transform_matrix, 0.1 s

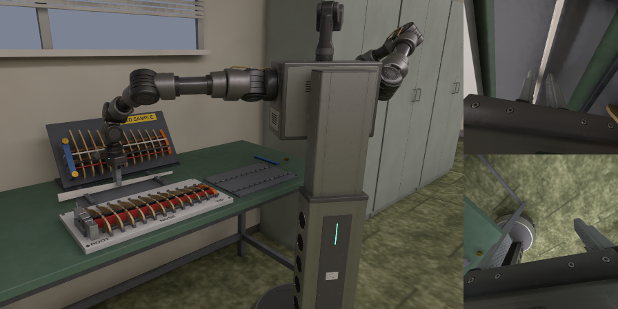R 492 -386 1029, 0 0 -100, 13 -99 0, 110. L 192 791 860, 0 0 -100, 85 52 -1, 19. Base. Camera -1174 512 1383, 95 -14 -29, -14 -99 0
right matrix: 0.991 0.130 0.000 0.492 0.130 -0.991 -0.003 -0.386 0.000 0.003 -1.000 1.029; gripper: 0.110
left matrix: -0.524 0.852 -0.005 0.192 0.852 0.524 -0.004 0.791 -0.001 -0.006 -1.000 0.860; gripper: 0.019
base: 0.000 0.000 0.000

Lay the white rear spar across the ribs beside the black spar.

right matrix: 0.991 0.130 0.000 0.492 0.130 -0.991 -0.002 -0.386 0.000 0.002 -1.000 1.029
left matrix: -0.525 0.851 -0.004 0.192 0.851 0.525 0.001 0.790 0.003 -0.003 -1.000 0.854
